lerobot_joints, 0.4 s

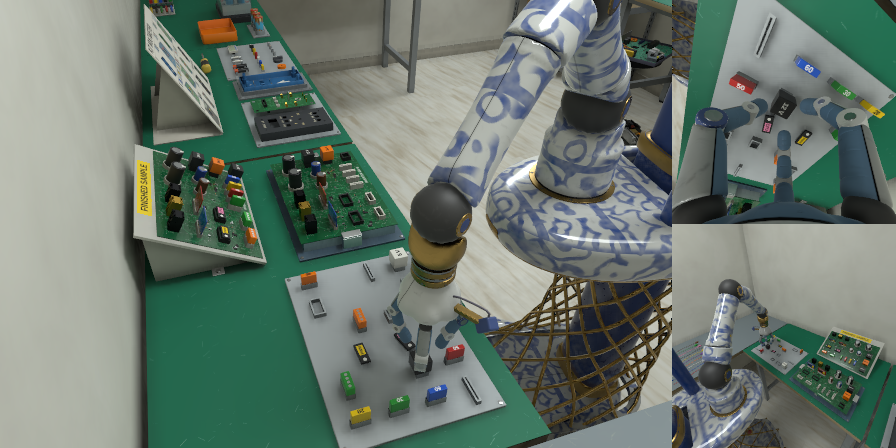R joints -42 40 -4 97 4 43 27, 444 310 64, 1 1 -100, 99 16 1, 43, tips 0 -30 146, 26 15 147, -26 15 146. Torso joints 536. Base. Camera 632 792 697, -10 -78 -62, -99 14 -2
{"j1.pos": -42.0, "j2.pos": 39.7, "j3.pos": -4.2, "j4.pos": 97.0, "j5.pos": 4.1, "j6.pos": 43.0, "j7.pos": 26.8, "grip.pos": 31, "thumb_x.pos": 0.0, "thumb_y.pos": -29.8, "thumb_z.pos": 146.4, "index_x.pos": 25.6, "index_y.pos": 14.7, "index_z.pos": 146.8, "middle_x.pos": -25.7, "middle_y.pos": 15.1, "middle_z.pos": 146.4, "t1.pos": 535.6, "forward.pos": 0.0, "left.pos": 0.0, "turn_left.pos": 0.0}

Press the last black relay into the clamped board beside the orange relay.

{"j1.pos": -41.7, "j2.pos": 41.5, "j3.pos": -4.0, "j4.pos": 97.2, "j5.pos": 4.2, "j6.pos": 41.0, "j7.pos": 26.5, "grip.pos": 31, "thumb_x.pos": 0.0, "thumb_y.pos": -30.5, "thumb_z.pos": 146.3, "index_x.pos": 26.4, "index_y.pos": 15.5, "index_z.pos": 146.7, "middle_x.pos": -25.7, "middle_y.pos": 15.2, "middle_z.pos": 146.3, "t1.pos": 535.6, "forward.pos": 0.1, "left.pos": 0.0, "turn_left.pos": 0.0}
